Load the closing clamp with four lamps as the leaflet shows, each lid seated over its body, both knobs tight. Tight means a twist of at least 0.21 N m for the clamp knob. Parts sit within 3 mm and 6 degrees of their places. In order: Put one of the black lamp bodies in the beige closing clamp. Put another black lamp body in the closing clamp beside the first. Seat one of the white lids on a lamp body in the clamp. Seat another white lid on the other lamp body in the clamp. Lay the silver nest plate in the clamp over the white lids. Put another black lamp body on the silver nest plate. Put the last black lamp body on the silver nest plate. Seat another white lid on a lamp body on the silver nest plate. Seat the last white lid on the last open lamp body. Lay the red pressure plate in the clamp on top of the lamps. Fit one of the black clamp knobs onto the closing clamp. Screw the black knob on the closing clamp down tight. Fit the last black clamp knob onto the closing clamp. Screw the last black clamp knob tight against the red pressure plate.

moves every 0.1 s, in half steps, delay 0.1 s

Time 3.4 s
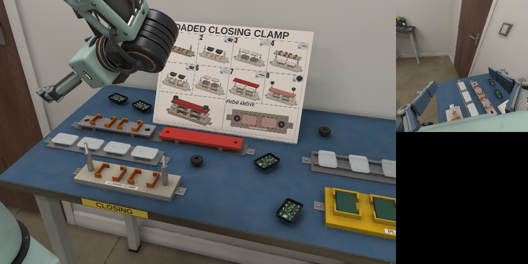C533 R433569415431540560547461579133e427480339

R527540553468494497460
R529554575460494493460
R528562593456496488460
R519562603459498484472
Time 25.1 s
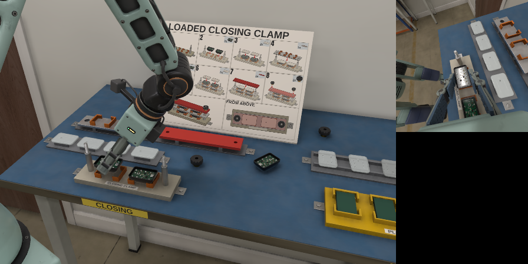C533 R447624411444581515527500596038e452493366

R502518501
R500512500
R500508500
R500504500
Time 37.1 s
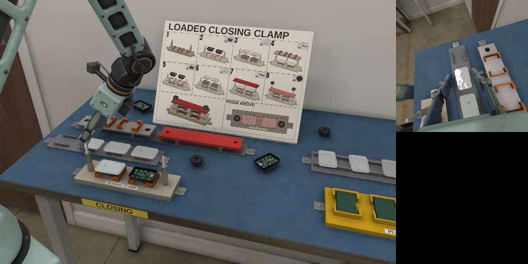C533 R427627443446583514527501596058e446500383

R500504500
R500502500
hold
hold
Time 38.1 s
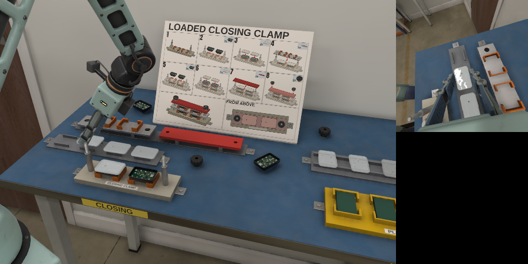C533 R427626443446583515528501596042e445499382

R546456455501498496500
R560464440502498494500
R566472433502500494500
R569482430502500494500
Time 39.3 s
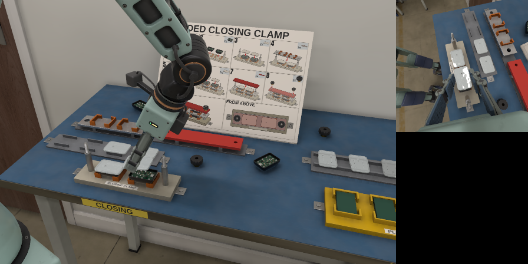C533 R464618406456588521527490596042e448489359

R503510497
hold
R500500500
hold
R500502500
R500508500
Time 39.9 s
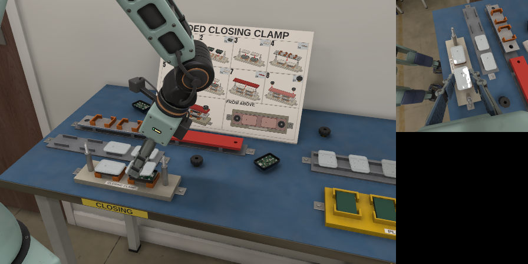C533 R465620405457588521527491596042e450490360

R501516502501502498500
R501516502
R500510500500500500500
R506504502
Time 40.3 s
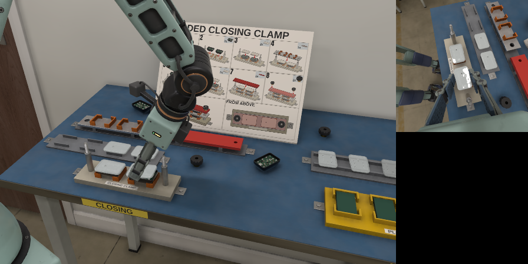C533 R465623406457588521527490596042e451491361

R511500505499500502500
R509502505495500509500
R507506504491500516500
R505508504491500516500
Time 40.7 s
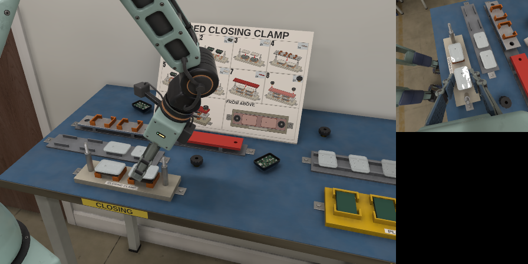C533 R466623406454587520527493596042e454493363

R504508501493500510500
R500504500496500505500
R496502499
hold
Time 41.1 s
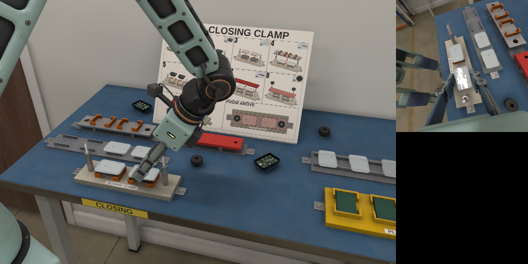C533 R467624407446583515527501596042e459497367

hold
hold
R498502499500500500515
hold
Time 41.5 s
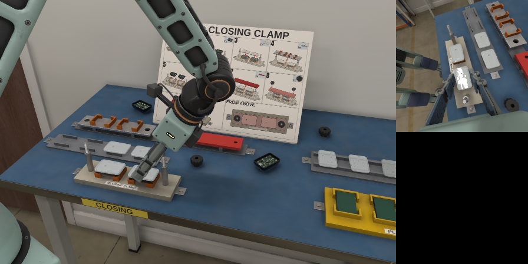C533 R467624406446583515528501596042e459497366

hold
hold
hold
hold
R499488502
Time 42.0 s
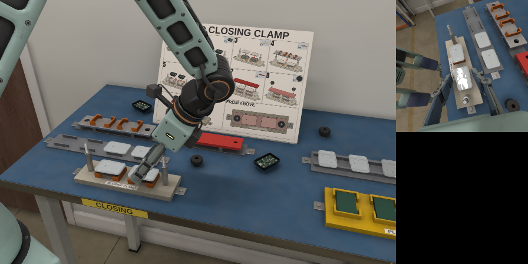C533 R467624406446583515528501596058e459497366

R498476506
R490468520
R480466540500500500507
R471470565
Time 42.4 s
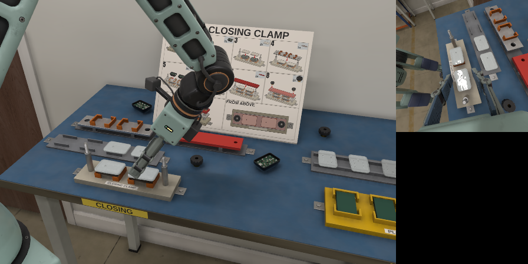C533 R466620408446583515528501596058e457495366

R463478579
R461486587501500502500
R459492586
R462498585
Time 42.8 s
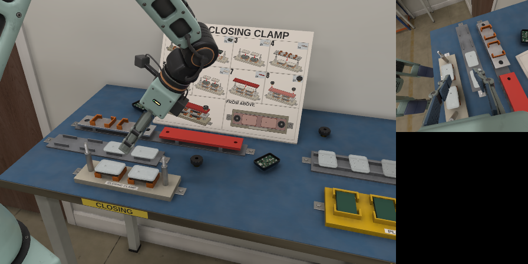C533 R458615425446583515527501596065e452495370

R459502586
R461506587
R461508587502500501500
R462512585
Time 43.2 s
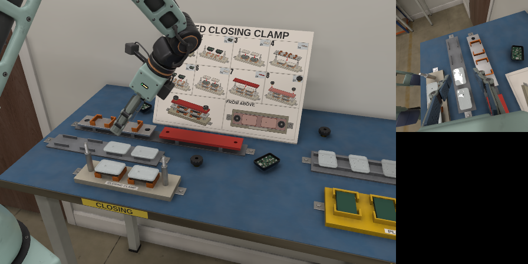C533 R450615443445583514527501596065e451499379

R466518578
R471522565
R479524546
R489522526
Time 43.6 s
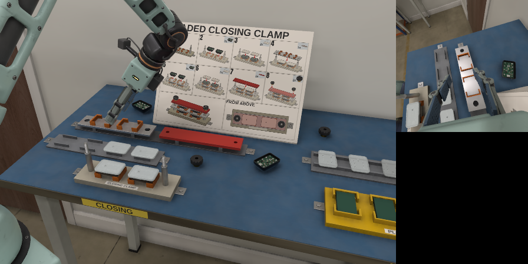C533 R442619460445582514527501596065e450506389

R496518513
R498510506502500501500
hold
hold
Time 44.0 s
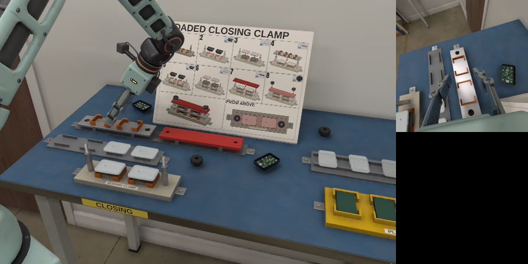C533 R440623464445582515527501596065e450510392

hold
R501508498
R501516498499500502500
R501526498
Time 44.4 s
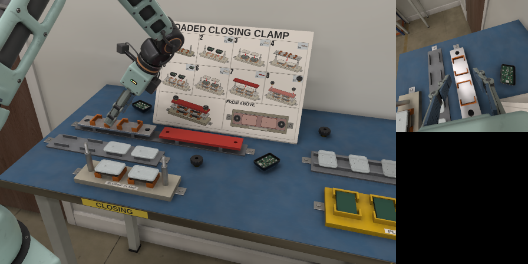C533 R441623464445582515527500596064e451510392

R500530500
R500526500
R502516501500502500476
hold
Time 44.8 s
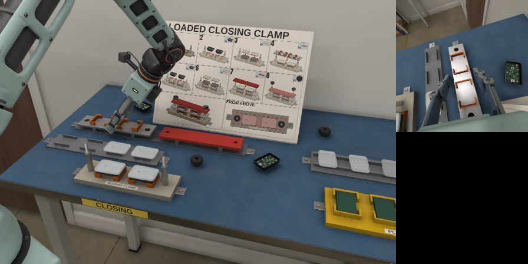C533 R440629464444582515527501596065e452513394

R500504500
R500502500
hold
hold
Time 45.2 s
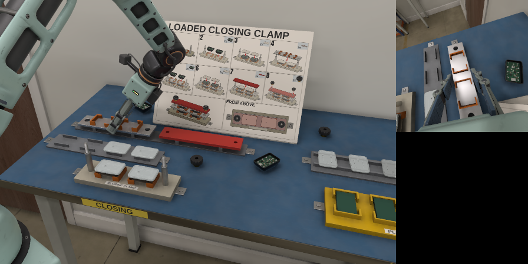C533 R441630464444582515528501596051e453513394

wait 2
R500490500
R501476498
R501456488
R506442477
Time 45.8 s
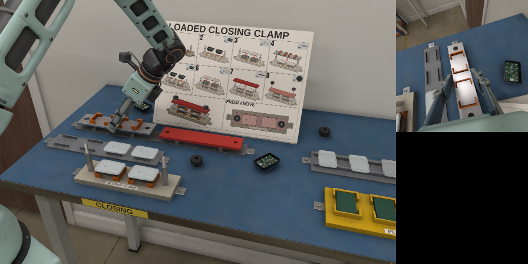C533 R441629464444582515528501596051e452512393

R514436458
R519438439
R523446425
R525456418
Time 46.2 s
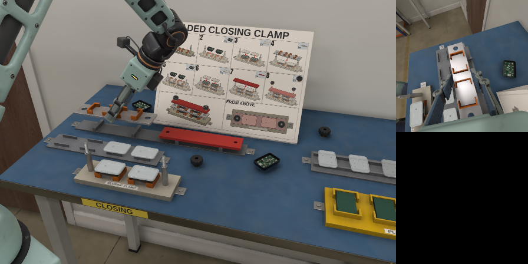C533 R443615455445582516528500596051e449502384

R526466414
R527472412
R528480408500498500500
R528486408
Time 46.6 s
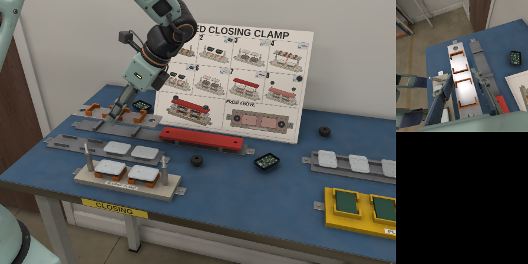C533 R449607437445582516528500596051e447493371

R527492412
R526500414
R522508429
R517514449
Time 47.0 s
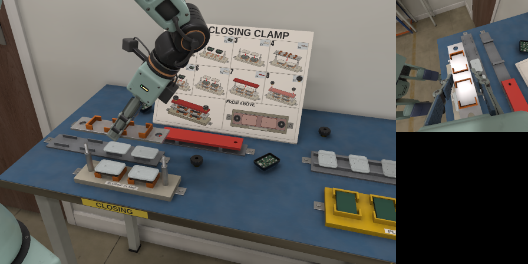C533 R455605417445582516528500596051e446489361

R509518467498500501500
R505516483
R502510494
hold
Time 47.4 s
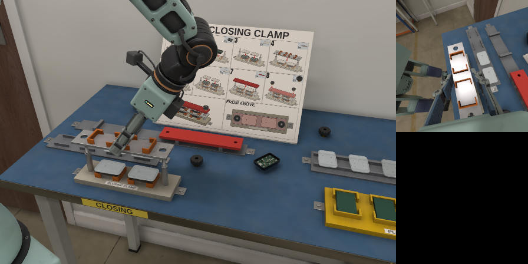C533 R457608409444581516528500596051e448489360

hold
hold
R502510501
R502524501502500499500
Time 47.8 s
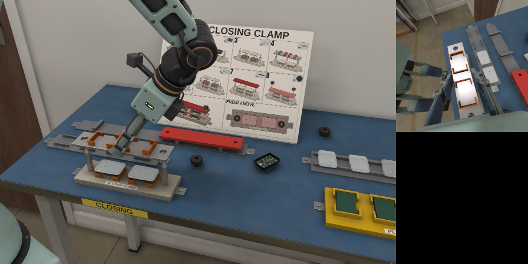C533 R457609409444581516528501596051e448489360

R499528498512500495500
R498526493522500494500
R498520491529500492500
R500514494531500492500
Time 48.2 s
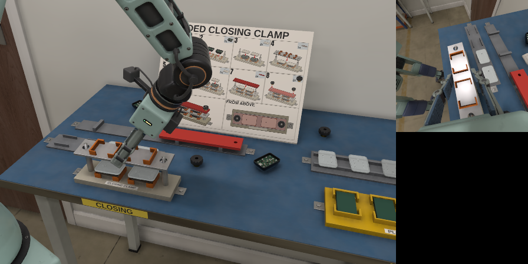C533 R457615408447581525527488595051e450489359

R499508496518500495500
R499506498507500498500
R499502502500500500500
R499500502
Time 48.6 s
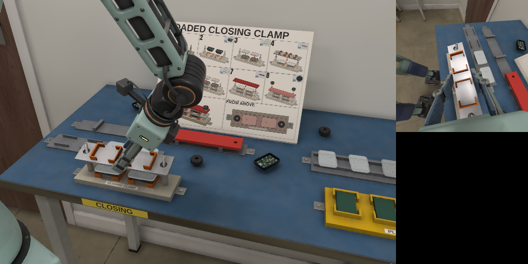C533 R457617407450579535527476593051e451489356

R501500504498500501500
R501500504493500502500
R503500505484500504500
R503500505478500506500
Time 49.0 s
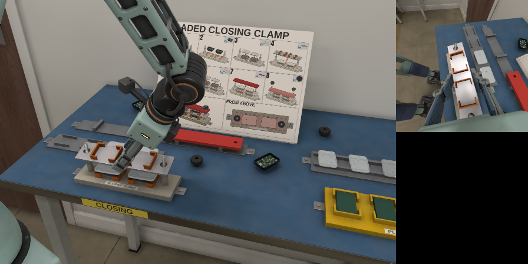C533 R457617408449580531527480594051e451489357

R501504504473500507500
R501506502476500506500
R502504501486502504500
hold
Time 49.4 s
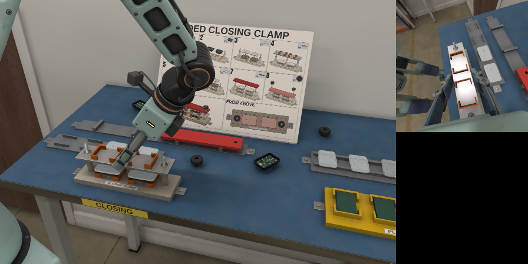C533 R457618409445582516527500596051e452492363

R500500500500500500500
hold
R500500500
R500508500
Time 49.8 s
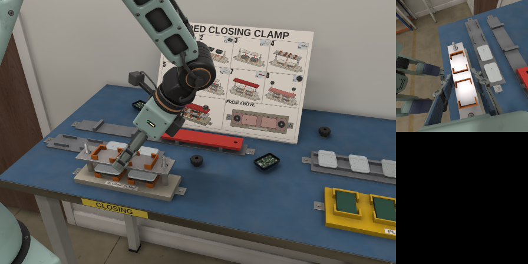C533 R457619409444582516528500596051e453493364

R500516500
R500520500
R500518500
R500514500
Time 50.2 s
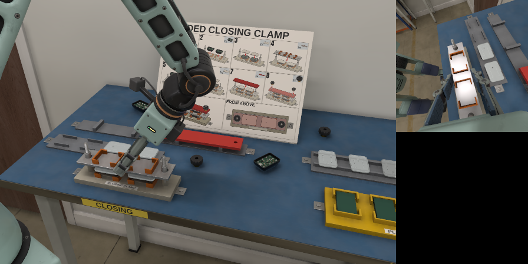C533 R457622409444582516528500596051e454494366

R500512500
R500508500
hold
R500500500
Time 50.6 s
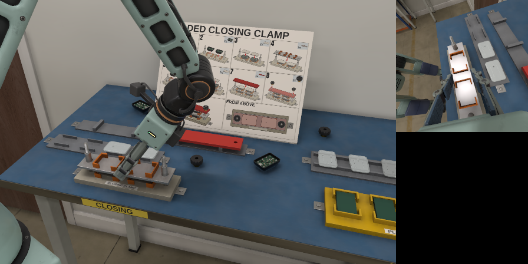C533 R457624409444582516528500596051e456495367

hold
hold
R500502500500500500513
hold
hold
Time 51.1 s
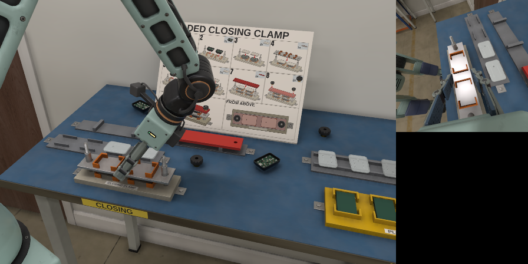C533 R457625409444582516528500596057e456495367

hold
hold
hold
R500488500
R504472499500502500500
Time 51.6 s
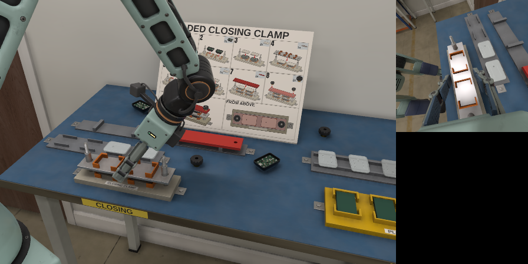C533 R457624409444582516528500596064e456495367

R518454501500514500500
R537442502501528502494
R565444506501552502500
R591452509503572505500
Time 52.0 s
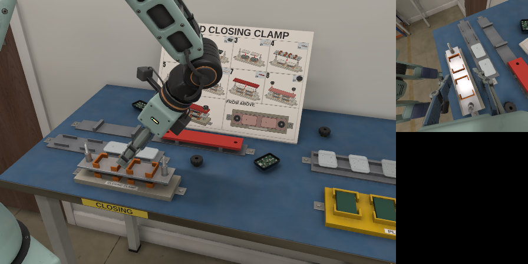C533 R461616409446581522538500593062e452491362

R601470510505580505500
R603486510505582504500
R601496512503582503500
R601500512504582501500
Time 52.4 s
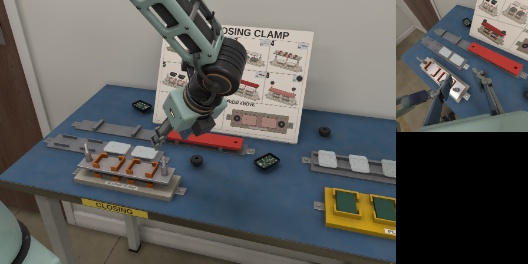C533 R485608412469579553587501549058e451488354

R600506515504582499500
R600510515504582499500
R599518517505582497500
R595522518505580497500
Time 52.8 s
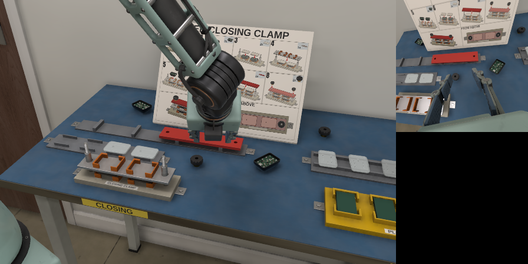C533 R508610415506577564599501489058e450488352

R585524516505574497500
R575526515503564497500
R565528514501556496500e499522564
R556528516501550498500e492526581
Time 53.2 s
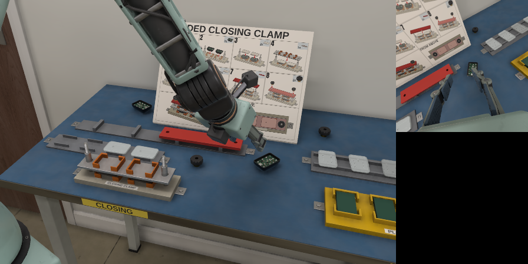C533 R526616418539575553580501440058e453490358

R546530515501540498500e489532584
R539532511501532496500
R524530509499522496500
R512520508499510498500e486524548
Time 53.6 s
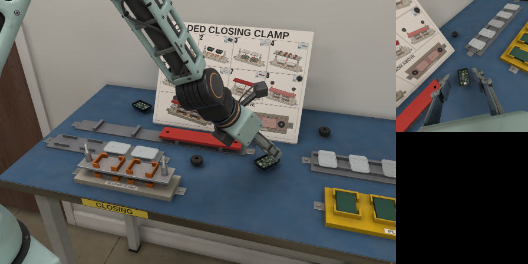C533 R536622420554574540560501420058e451497374

R503512503e492514527
Re495504509
hold
hold
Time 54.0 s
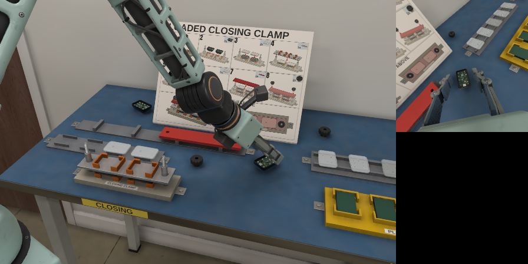C533 R537624420555574538557500418058e450500380

R499508502
R501516502
R501526502e497522534
R500530500e492528543
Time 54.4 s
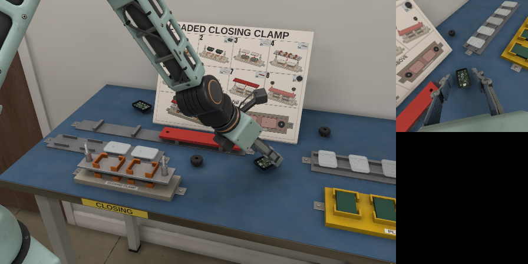C533 R537627421555574539558500418058e450501382

R498526501
R500516500500502500473
R500508500
hold
